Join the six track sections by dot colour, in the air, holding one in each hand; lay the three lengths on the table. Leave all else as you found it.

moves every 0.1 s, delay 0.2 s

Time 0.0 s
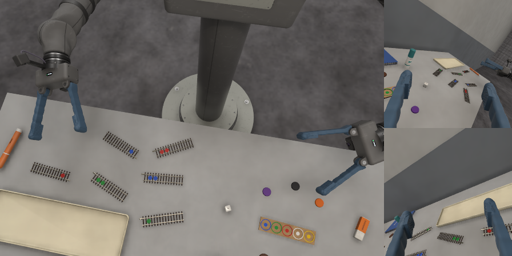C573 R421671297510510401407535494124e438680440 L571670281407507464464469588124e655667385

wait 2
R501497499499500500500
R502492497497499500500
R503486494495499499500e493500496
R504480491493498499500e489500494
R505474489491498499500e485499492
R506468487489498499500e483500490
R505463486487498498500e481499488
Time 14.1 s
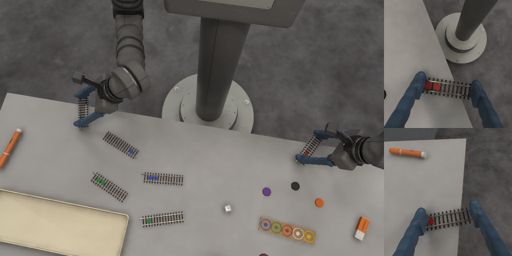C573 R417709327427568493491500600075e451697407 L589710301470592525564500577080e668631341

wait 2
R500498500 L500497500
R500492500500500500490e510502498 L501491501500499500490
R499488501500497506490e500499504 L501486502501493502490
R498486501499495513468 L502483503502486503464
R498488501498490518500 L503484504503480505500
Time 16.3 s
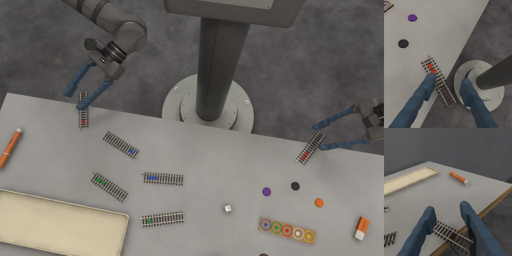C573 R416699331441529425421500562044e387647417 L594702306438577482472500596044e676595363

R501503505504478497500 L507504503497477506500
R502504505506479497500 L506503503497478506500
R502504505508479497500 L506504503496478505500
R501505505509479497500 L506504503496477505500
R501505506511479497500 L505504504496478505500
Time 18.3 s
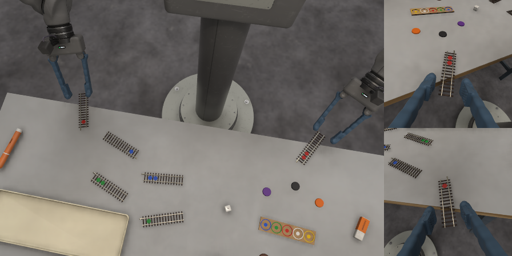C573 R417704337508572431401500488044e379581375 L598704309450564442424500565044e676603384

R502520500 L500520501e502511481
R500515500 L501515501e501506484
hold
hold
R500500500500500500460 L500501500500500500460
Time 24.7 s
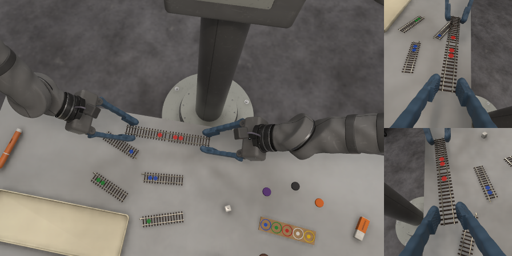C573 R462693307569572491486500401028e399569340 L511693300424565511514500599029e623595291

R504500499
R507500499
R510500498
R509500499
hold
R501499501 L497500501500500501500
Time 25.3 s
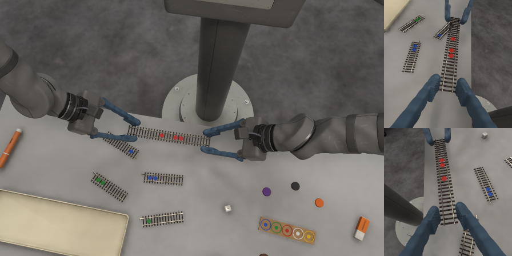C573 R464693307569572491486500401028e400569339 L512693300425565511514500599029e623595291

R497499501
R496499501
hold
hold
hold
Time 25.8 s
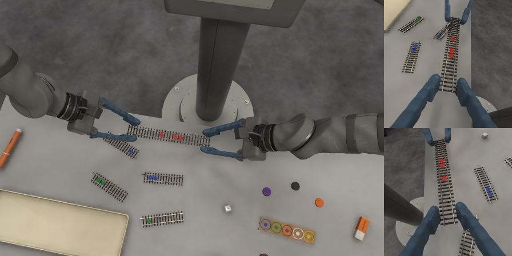C573 R463693307569572491486500401028e400569339 L511693300424564511514500599029e623595291

R500500500
R501500500500500500523
hold
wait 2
R498499500
R488492502
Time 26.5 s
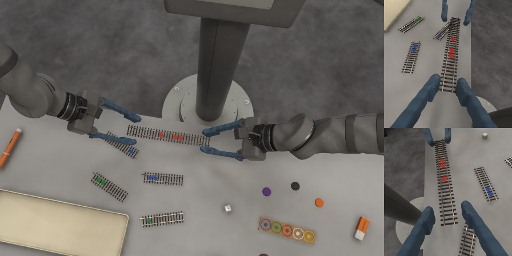C573 R464693307569572491486500401052e400569339 L511693300424564511514500599029e623595291

R477484503 L502500500500499500500
R469480504 L512500498500494499500
R467481505 L523500495500489499500
R473486505 L532501493500485499500e525491514
R483492503 L536502492500483499500e539504520
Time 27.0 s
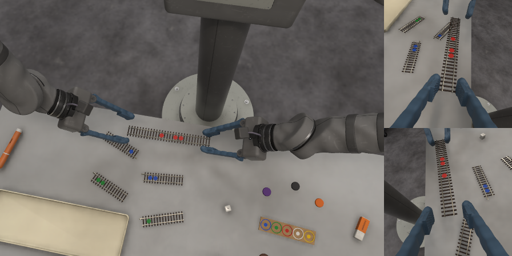C573 R457688308569572490486500401052e400563344 L513693300424564508511500599029e624593292

L538503492500482498500e548514525
L542505492500481498500e552519530
L544508492500480497500e553522535
L547511492500479498500e551524539
L547514491501479498500e549527541
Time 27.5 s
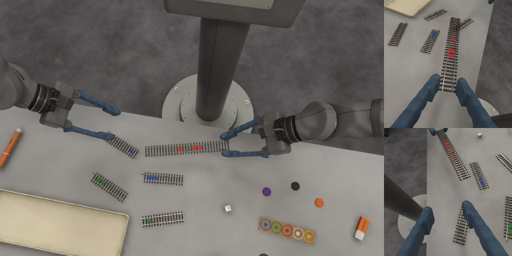C573 R451685309569572491486500401052e400561346 L530694296426566487483500599029e642597302

L547519491501479498500e546532545
L544524491501480498500e541538546
L537529493500483498500e531539539
L527530495500488499500e520536529
L515525497500493499500e511527518
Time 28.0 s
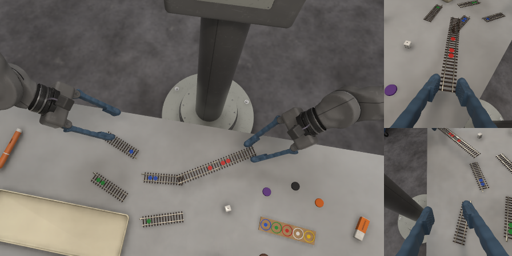C573 R451685309569572491486500401052e400561346 L546700293433568470459500591029e660610320

L507517499500497500523
L502509499
hold
L500501500
hold
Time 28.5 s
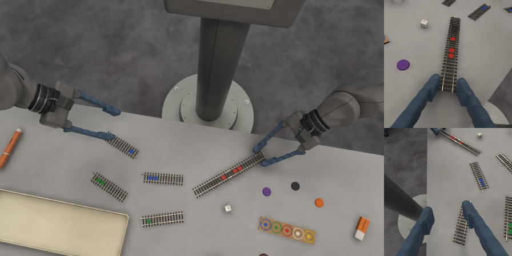C573 R451685309569572491486500401052e401561345 L552709292436568464451500587051e662618324

hold
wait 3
R498500499499501500500
R495499495498502501500
R491498490496505502500
R486496484494508502500
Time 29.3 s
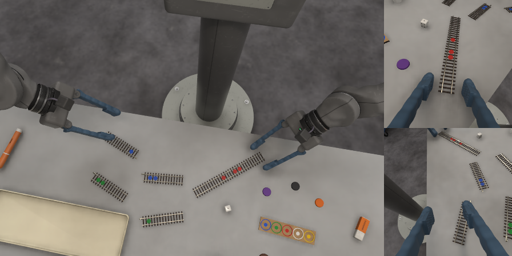C573 R450685308569572490485500401052e400561346 L552709293436568464451500587052e662618324

R480494479492511503500
R473493475490514504500
R466492472489517505500
R460491471488520505500
R455491472488522506500
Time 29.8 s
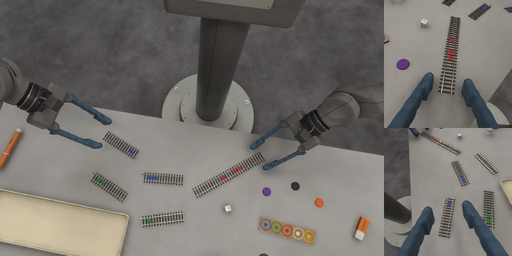C573 R442683299563573471471488405052e395561355 L552709293436568464451500587052e662618324

R452491473488524506500
R450493477490525506500e475521553
R450497482492526505500e476528554
R452502488494526504500e477534553
R457508493497524504500e477543552
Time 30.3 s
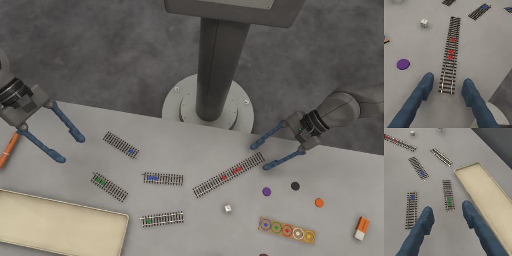C573 R421680288541570441441470425052e385567375 L552709293436568464451500587052e662618324

R465514498500520504500e479550549
R473519502504515506500e482556544
R481523504506509508500e485560537
R487525505508503511500e488561528
R493526506510496514500e491559518
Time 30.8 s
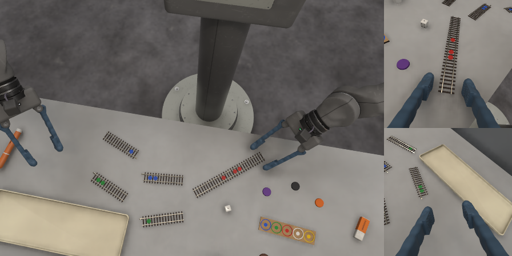C573 R409685287522572434428467440052e377586393 L552709293436568464451500587052e662618324

R497525506512489517500e494556508
R501523507514483519500e496552499
R506520507515479519500
R511516506515475518500
R517511506516472516500e501543477
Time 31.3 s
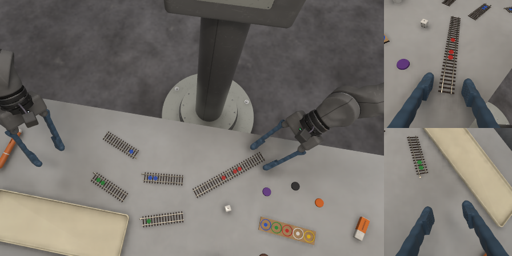C573 R407695290512585449446462425052e374608396 L552709293436568464451500587052e662618324

R523507506516469514500e503539471
R528502506516467511500e504533465
R533498507517465508500e505530461
R535494508516464505500
R538490510516463503500
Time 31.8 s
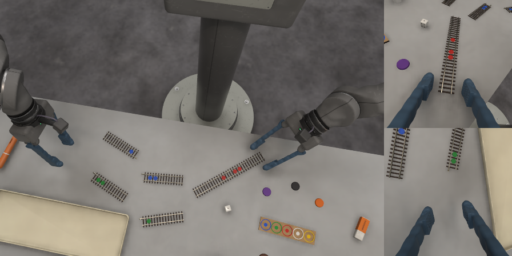C573 R418698293512596476495476403052e375623385 L552709293436568464451500587052e662618324

R538487511515463500500
R538485512514464499500
R536483513513465497500
R535481513512467496500e511507462
R532479513512469494500e511506464
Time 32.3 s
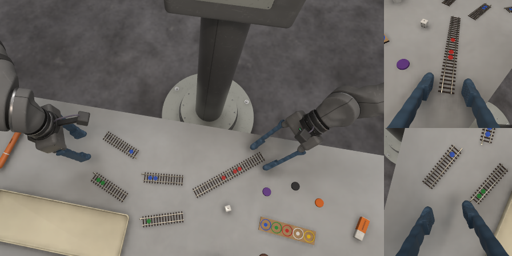C573 R432693297517599500540493408052e379630369 L552709293436568464451500587052e662618324

R529479512511471494500e512504466
R526479512510473493500e511501470
R523480511508476494500e510499473
R520481510507479494500e509498477
R517483509506483495500e508498480
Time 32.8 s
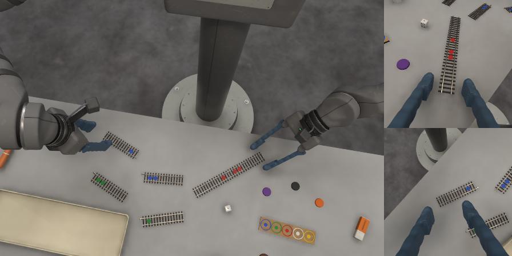C573 R443684302520595522573500431052e383631356 L552709293436568464451500587052e662618324

R513485507505486495500e507498484
R510489505504490496500
R507492504503493497500
R504496502502496499500
R502498501
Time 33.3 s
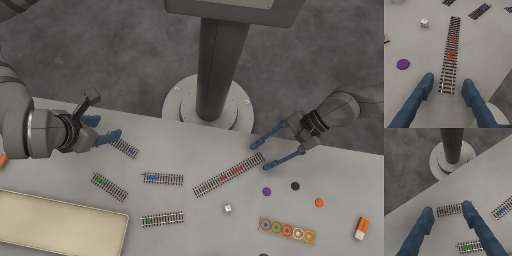C573 R449678305521592533585500447052e386630350 L552709293436568464451500587052e662618324

hold
hold
R500516497500500500524 L500493500e502498503
R500532494 L497486499500498499524e503498504
R500547492 L485480496502493497500e493503491
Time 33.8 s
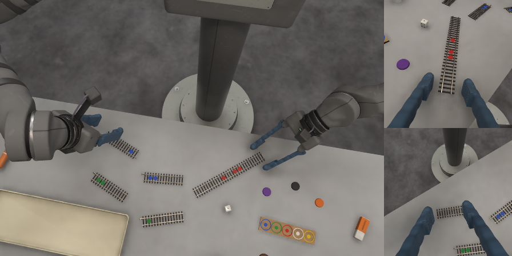C573 R449679305520592533586500448052e386630349 L552709293436568464451500587052e662618324

R500550491 L471480492503487495500e475510468
R500547492 L457481490505482493500e453514444
R500541493 L450484489506479492500e433515431
R500527495 L446486489507477492500e417514427
L444489489507477492500e406511432
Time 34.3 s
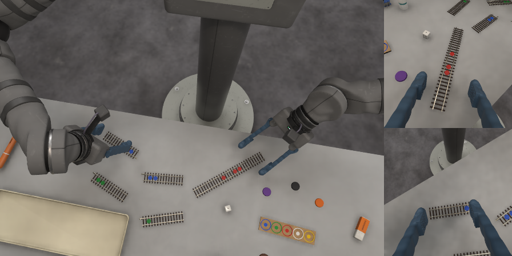C573 R449697302520592534586500448076e389638349 L540701289448574458437500577076e652621311

L443492488507477493500e400506441
L443495488507477493500
L442497488507477494500
R500500500 L442498489508476494500
L442500490509477495500
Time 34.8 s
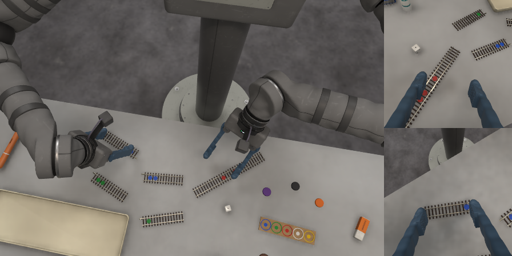C573 R449701301520592534586500448076e390640349 L515698283472584453414500550076e614623287

L442501490510477495500
L442503490510477496500
L443505490510477497500
L448507492509479498500
L456507493507482499500
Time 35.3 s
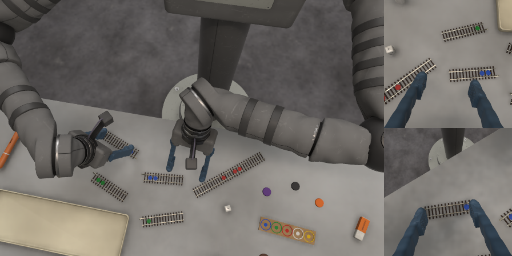C573 R449701301520592533586500448076e390640349 L492699279492591459402501520076e578621283

L470505495505488500500
L484503497
hold
hold
L500500500
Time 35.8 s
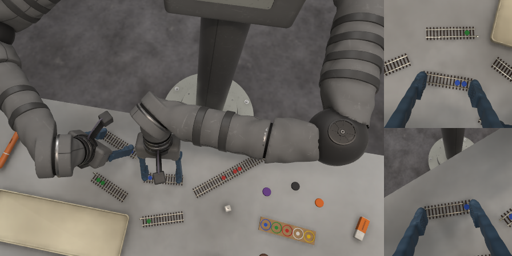C573 R449701301520592533586500448076e390640349 L482701277498593464400500506076e563621285

hold
R504506502 L498506497
R510516505 L493517492
R513524507 L490525490
R510525505 L492525492
R505520503 L496520497
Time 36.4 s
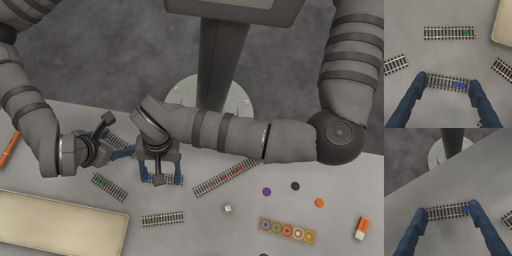C573 R452706302520592533586500448076e391642349 L480706275498593464400500506076e562625286

R502513501 L499513499
R502508505500503500500 L503508505
R505504513500507500500 L509505515500499500500
R507504523500511500500 L514505526500498500500
R509504530500513500500e491509531 L516504533500497500500
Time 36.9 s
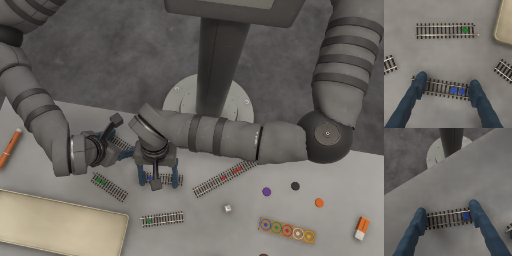C573 R453710304521592533584500446076e391645350 L480710275498593464400500506075e562628287

R507504533500516500500e489509536 L516504535500496500500
R504505533501519499500 L514505535501495500500
R498505532501521499500 L512505534501493500500
R491505529501523499500 L511504535501492500500
R484505526500524499500 L509505534501490501500
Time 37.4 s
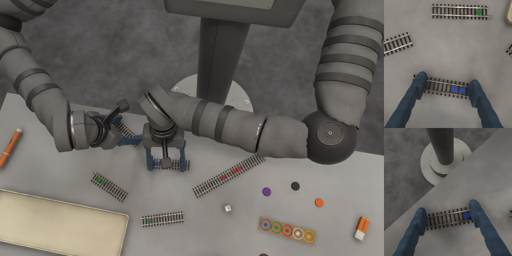C573 R455709316528592527568501427075e387647364 L486710289500593463400500500076e562626286

R478506522500525499500 L508504534501489500500
R473506519500524499500 L506504533502486500500e484500506
R469505516500523499500 L506504533501484500500
R469505513500521500500 L506504530501481501500
R473505511500518500500 L507504528500479501500
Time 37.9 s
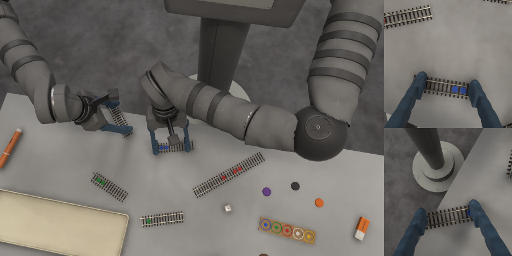C573 R447710323535592517543500410075e379639382 L488710301506593464401500485076e555624288

R479505508500513500500 L508504523500477501500
R486504505 L511504520501476500500
L514504515500476500500
L516504512501476500500
L520504509500476500500
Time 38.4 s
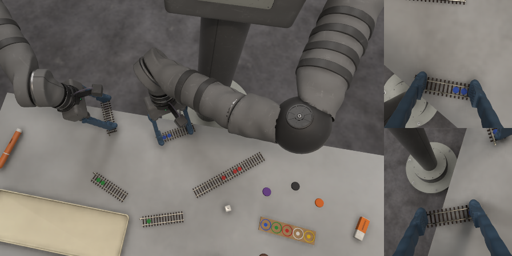C573 R440710326538592511528500404076e376629390 L492710310517593468411500454075e548620290

L523504506500475500500
L527504504500475500500
L529503502500476500500e513495494
L530503501500478500500
L528503500500481499500
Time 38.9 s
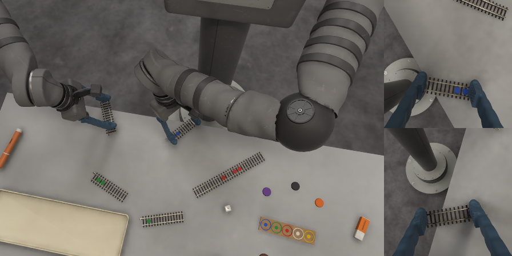C573 R439710326538592511527500404076e376629390 L501710312526593475431500427076e549616289

L521503500500486499500
L513503500
hold
hold
hold
